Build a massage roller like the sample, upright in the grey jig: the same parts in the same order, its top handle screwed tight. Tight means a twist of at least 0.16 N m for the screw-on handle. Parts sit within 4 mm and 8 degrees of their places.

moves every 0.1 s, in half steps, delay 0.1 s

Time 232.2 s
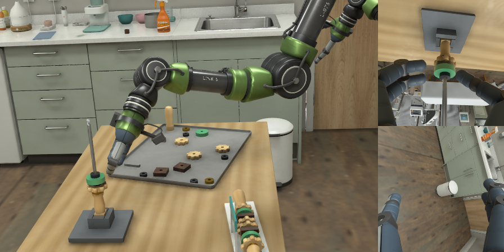C521 R613610736455554571519428567126t500425646i512574647m488574647e687602644 L448631530456589503492500400044t500531630i512470631m488470631e554593571

L538546608496508471500
L533552615496508469500
L533552618496508471500
L533550618497508473500
L534550617497506473500
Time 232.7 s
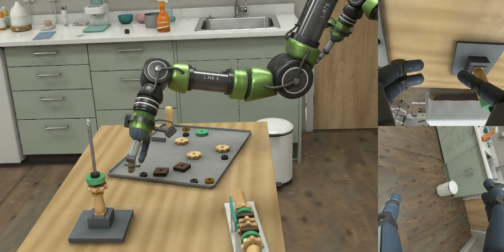C521 R613610736455554571519428567126t500425646i512574647m488574647e687602644 L456642554475597502486499401047t500533630i512468631m488468631e558595579

L534550617497506473500
L533550618498508470500
L531550617498508470500
L533550615499506477500
L533546612
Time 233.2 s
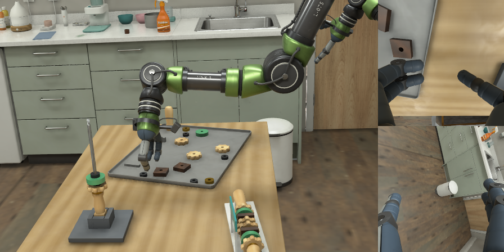C521 R613610736455554571519428567126t500425646i512574647m488574647e687602644 L464654580497600500481500402047t500533630i512468631m488468631e555594587

L530538594
L526528571
L515516541
L507506517
hold
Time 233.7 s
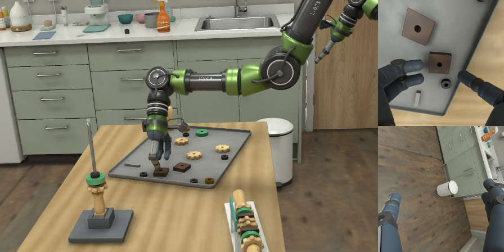C521 R613610736455554571519428567126t500425646i512574647m488574647e687602643 L469661597500600500480500402047t500533630i512468631m488468631e556594593

hold
hold
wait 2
L503512500
L503528500
L501538499
